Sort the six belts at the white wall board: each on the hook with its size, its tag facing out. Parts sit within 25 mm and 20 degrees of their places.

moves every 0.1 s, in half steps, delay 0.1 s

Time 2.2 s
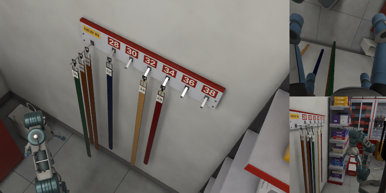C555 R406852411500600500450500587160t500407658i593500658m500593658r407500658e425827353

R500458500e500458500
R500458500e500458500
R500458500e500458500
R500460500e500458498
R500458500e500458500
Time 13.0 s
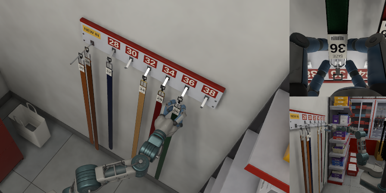C555 R563793438550500586439429536050t500467655i533500656m500535657r465500656e469802353

R507500512m497468484r531501484
R511504519m497468484r531501484
R512508524i474501488m497468485
R511512519t500515495i474501488m497468485r531501485
R509516515i474501488m497468485r531501485
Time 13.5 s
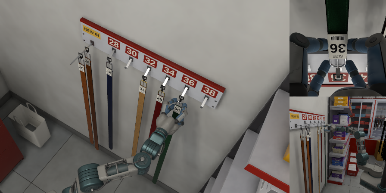C555 R565794442550500586439429536050t500467655i533500656m500535657r465500656e472803355

R504514509i474501488m497468485r531501485
R501510504m497468484
R500506500m497468484
Rm497468484
Rm497468484
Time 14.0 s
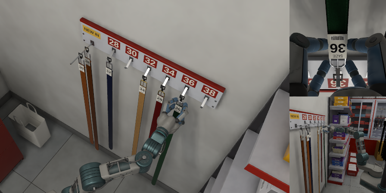C555 R566797444550500586439429536050t500467655i533500656m500535657r465500656e473804357

Rm497468484
Rm497468484
Ri474501488m497468484r531501484
Rt500511496i480501491m497475489r524501489
R500502500t500504499i493500498m499491497r509500497
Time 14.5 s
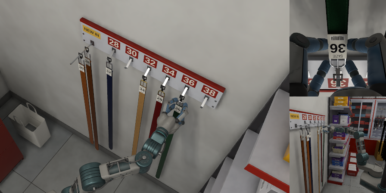C555 R566797444550500586439429536050t500467655i533500656m500535657r465500656e473804357

Rt500499500i501500500m500501500r499500500
Rt500497500i503500500m500503500r497500500
Rt500495500i504500500m500504500r496500500
Rt500489501i512500500m500510500r490500500
Rt500488502i514500501m500511501r489500501
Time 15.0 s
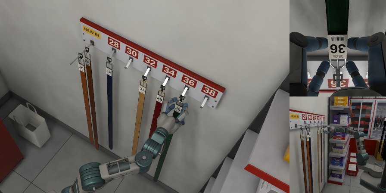C555 R566797444550500586439429536057t500463656i536500656m500539657r461500657e473804357

R500500500t500493501i509500501m500507500r493500500
Ri503500501m500502501r498500501
Rm500499500
hold
hold
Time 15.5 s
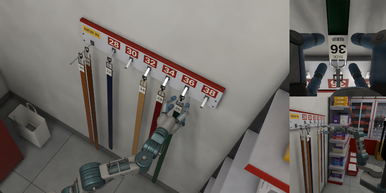C555 R566797444550500586439429536076t500453657i548500657m500548658r452500658e473804357

R490500483
R476500467500498500500
R452500463
R433500472
R416498497
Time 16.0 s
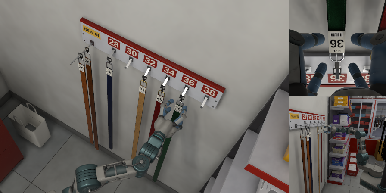C555 R561798438550500587439429535076t500453657i547500657m500548657r453500658e467802354

R412498521e415490511
R427500543
R450500557
R482500563
R504500565
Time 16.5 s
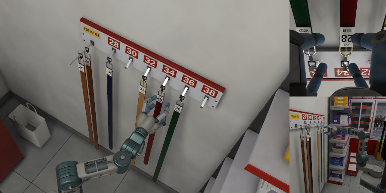C555 R542797445550500587439429535076t500453657i547500657m500548657r453500658e450799356

R515500553
R516500535
R511500515
hold
hold
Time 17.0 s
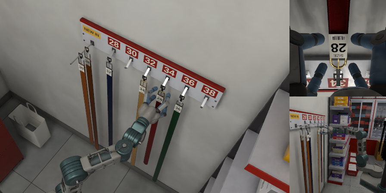C555 R545797456550500587439429535076t500453657i547500657m500548657r453500658e454800361

hold
hold
Rt500505500i494500500m500494500r507500500
Rt500511500i488500500m500488500r513500500
Rt500511500i488500500m500488500r513500499
Rt500511500i488500500m500488500r512500499
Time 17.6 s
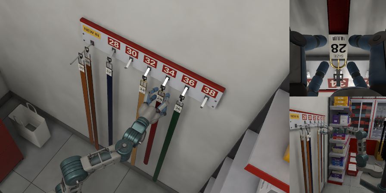C555 R545797456550500587439429535061t500460657i540500658m500540658r461500658e454800361

Rt500504500i495500500m500502500r501500500
Rt500502499i494500498m500493498r507500498
Rt500511496i481500492m500478492r521500492
Rt500519492i469500485m500466485r533500485
R500500500t500521490i467500483m500464482r536500482
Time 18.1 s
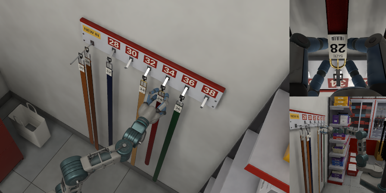C555 R545797456550500587439429535051t500466657i533500657m500537658r465500658e454800361

Rt500520491
hold
Rm500465483
hold
hold
R499492496
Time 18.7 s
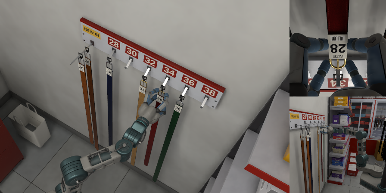C555 R544797456550500587439429535049t500467656i533500657m500536657r465500657e454800361

R498484493
R491478485
R487478480
R480486472
R473492470
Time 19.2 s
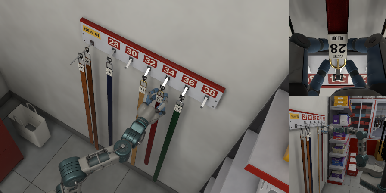C555 R543794454550500587439429535049t500467656i533500657m500536657r465500657e452800359

R455496476
R437498490
R416498513
R408500536
R408500551
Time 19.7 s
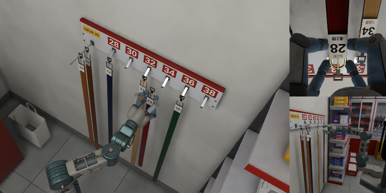C555 R529793450550500587439429535049t500467656i533500657m500536657r465500657e439799355

R413500558
R418500563
R421500566
R432500563
R447498554t500519492i468501484m499465483r534501482
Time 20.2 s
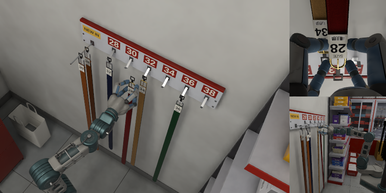C555 R507793465550500587439429535049t500467656i533500657m500536657r465500657e426799357

R464498542i468501484m499465483r534501482
R478500529i468501484m499465483r534501482
R492500514i468501484m499465483r534501483e493500513
Ri468501484m498465483r534501483
Ri468501484m498465483r534501483
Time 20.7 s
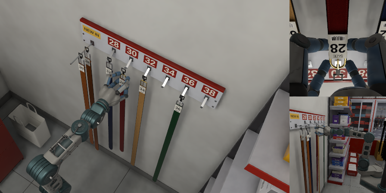C555 R498793475550500587439429535049t500467656i533500657m500536657r466500657e423799361

Ri468502484m498465483r534502483
Ri468502484m498465483r534502483
R503500505i468502484m498465483r534502483
R508500517i468502484m498465483r534502483
R512502524i468502484m498465483r534502483
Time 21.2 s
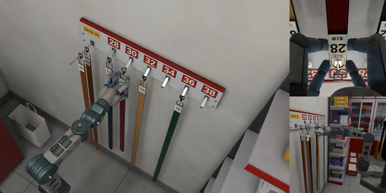C555 R498793475550500587439429535049t500467656i533500657m500536657r466500657e423799361

R514508524i468502484m498465483r534502483
R512512518i468502484m498465483r534502483
R509516513t500518493i468502485m498465483r534502483
R504514507i468502485m498465483r534502483
R501512504i468502484m498465482r534502482
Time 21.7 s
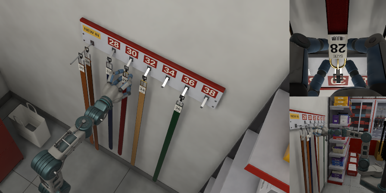C555 R501796481550500587439429535049t500467656i533500657m500536657r466500657e427799366

R500506500i468502484m498465482r534502482
Ri468502484m498465482r534502482
Ri468502484m498465482r535502482
Ri468502484m498465482r535502482
Ri468502484m498465482r535502482
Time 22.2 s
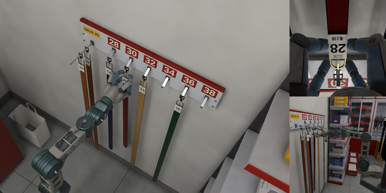C555 R501797481550500587439429535049t500467656i533500657m500536657r466500657e427799366

R500502500t500514495i476502489m498473488r527502488
Rt500505498i491501497m499490497r509501497
Rt500499500i501500500m500501500r499500500
Rt500497500i503500500m500503500r497500500
Rt500496500i504500500m500504500r496500500
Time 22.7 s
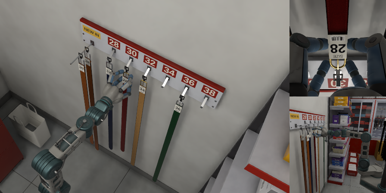C555 R501797481550500587439429535053t500466656i534500657m500537657r464500657e427799366

Rt500488501i513500500m500511500r489500500
Rt500486501i514500500m500511500r488500500
Rt500492501i509500500m500506500r492500500
Ri503500500m500501500r498500500
hold
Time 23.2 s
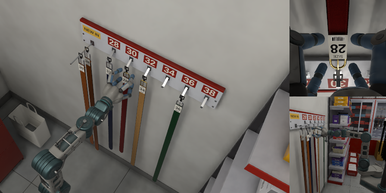C555 R501798481550500587439429535078t500452657i548500657m500549658r452500658e427799366

Ri499500500
hold
hold
R492500482
R485500461
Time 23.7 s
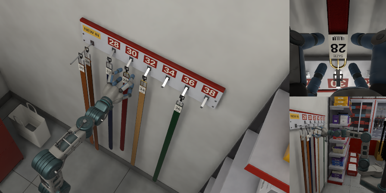C555 R501797481550500587439429535077t500452657i548500657m500548658r452500658e427799366

R493498438
R511500426
R537500427
R558500434
R573500459
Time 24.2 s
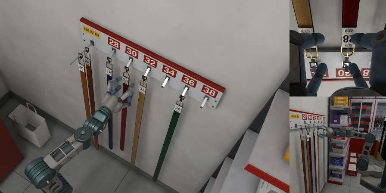C555 R502797466550500587439429535077t500452657i548500657m500548658r452500658e422800357

R576500485
R566500515
R556500533
R538498539
R523500531
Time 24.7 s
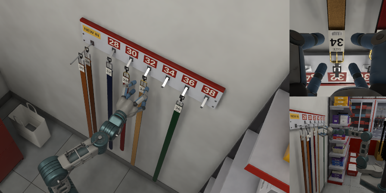C555 R520797464550500587439429535077t500452657i548500657m500548658r452500658e435799360

R508498517
hold
R500500500500502500500
hold
hold
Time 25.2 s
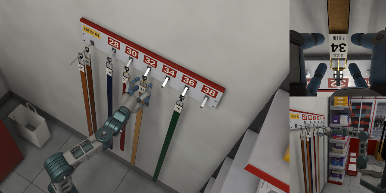C555 R523797469550500587439429535077t500452657i548500657m500548658r452500658e439799363

hold
Rt500512500i489500500m500488500r512500500
hold
Rt500512500i488500500m500487500r512500500
Rt500505500i489500500m500500499r507500500
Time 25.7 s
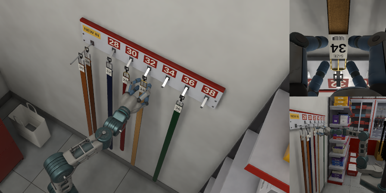C555 R523797469550500586439429536057t500463658i539500657m500539658r462500658e439799363

Rt500501500i496500500m500502499r500500499
R500500500t500505498i495500498m500490497r508500497
Rt500514495i482500493m500475492r522500492
Rt500522491i470500485m500464485r533500485
Rt500523490i467500483m500463483r535500483
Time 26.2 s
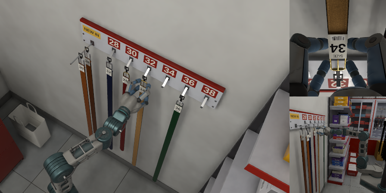C555 R523797469550500586439429536051t500467657i534500657m500537657r465500657e439799363

hold
hold
R499492498m500465483
R498482493
R493476486
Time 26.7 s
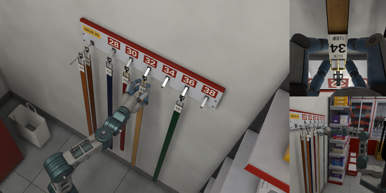C555 R523796469550500586439429536049t500468656i533500657m500536657r466500657e439799363

R489478479
R495486472
R509492465
R539496454
R562498446
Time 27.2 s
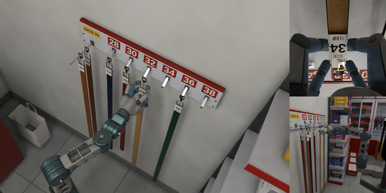C555 R523793462550500586439429536049t500468656i533500657m500536657r466500657e436799360

R574500445
R570500454
R553500470
R537500485
R518498494
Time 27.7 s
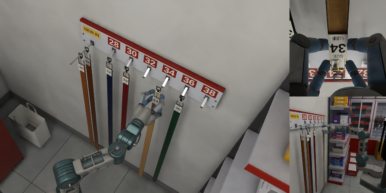C555 R540793450550500586439429536049t500468656i533500657m500536657r466500657e448799357

hold
R500498500
hold
hold
R506500510
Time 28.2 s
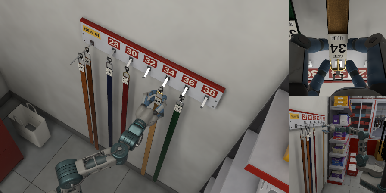C555 R541793450550500586439429536049t500468656i533500657m500536657r466500657e450799357

R511502519
R514508524
R513512520
R509514515t500521491i468501484r534501483
R505516512i468501484r534501483
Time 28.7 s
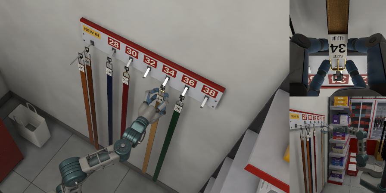C555 R544795455550500586439429536049t500468656i533500657m500536657r466500657e453800360

R502514507i468501484r534501483
R501508502i468501484m499465484r534501483
R500504498i468502484m499465484r534502483
Ri468502483r534502483
Ri468502483r534502483
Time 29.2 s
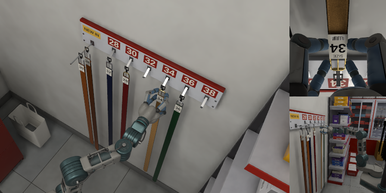C555 R545797456550500586439429536049t500468656i533500657m500536657r466500657e454800361

Ri468502483r534502483
Ri468502484m499465484r534502483
Rt500511496i483501493m500481493r518501493
Rt500499500i501500500m500500499r501500500
R500502500t500498500i502500500m500502500r498500500
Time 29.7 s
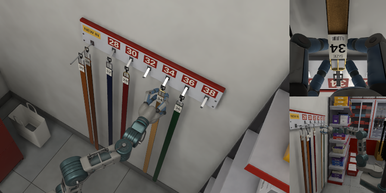C555 R545797456550500586439429536050t500467657i534500657m500537657r465500657e454800361

Rt500496500i503500500m500504500r496500500
Rt500489500i510500500m500509500r490500500
Rt500486500i513500500m500512500r488500500
Rt500490500m500507500r491500500
Rt500497501i504500501m500502500r497500500
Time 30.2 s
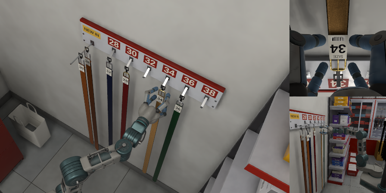C555 R545797456550500586439429536075t500454657i545500657m500548657r454500658e454800361

Rm500499500
hold
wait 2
R489500485e484498498
R473500468
R443498467
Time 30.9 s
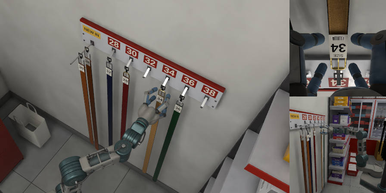C555 R543798454550500586439429536076t500453658i547500658m500548657r452500658e453800360

R420498473
R403498492
R393498507
R391500522
R391500530
